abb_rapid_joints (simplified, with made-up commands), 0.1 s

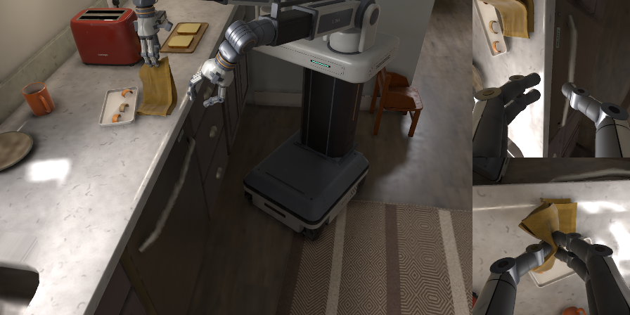R joints 7 109 183 6 -102 -37, 642 -224 1077, 13 9 -99, 84 52 16, 0, tips 0 -7 145, 12 9 147, -12 10 147. L joints -2 102 145 29 -82 -56, 667 21 1040, 29 -49 -82, -42 70 -57, 27, tips 0 22 145, 12 -21 146, -12 -21 146. Torso joints 613. Camera 1281 789 1682, -51 -53 -68, -67 74 -7
T_ROB_R: MoveAbsJ [6.9,108.7,182.8,6.0,-102.1,-37.0], v10, fine, tool0;
T_ROB_R: g_MoveTo 0.0;
T_ROB_R: Set_thumb [0.0,-6.9,145.3];
T_ROB_R: Set_index [11.5,8.5,147.1];
T_ROB_R: Set_middle [-11.5,9.9,146.9];
T_ROB_L: MoveAbsJ [-2.2,101.5,145.1,29.4,-82.4,-55.8], v10, fine, tool0;
T_ROB_L: g_MoveTo 26.6;
T_ROB_L: Set_thumb [0.0,22.4,145.5];
T_ROB_L: Set_index [11.5,-21.5,146.5];
T_ROB_L: Set_middle [-11.5,-21.3,146.4];
Set_torso [613.4];

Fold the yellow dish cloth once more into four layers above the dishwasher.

T_ROB_R: MoveAbsJ [7.5,109.3,177.1,8.1,-100.2,-37.2], v300, fine, tool0;
T_ROB_R: Set_thumb [0.0,5.8,139.3];
T_ROB_R: Set_index [11.5,-2.9,142.4];
T_ROB_R: Set_middle [-11.5,-1.3,142.3];
T_ROB_L: g_MoveTo 26.4;
T_ROB_L: Set_thumb [0.0,22.2,145.4];
T_ROB_L: Set_index [11.5,-21.3,146.4];
T_ROB_L: Set_middle [-11.5,-21.7,147.0];
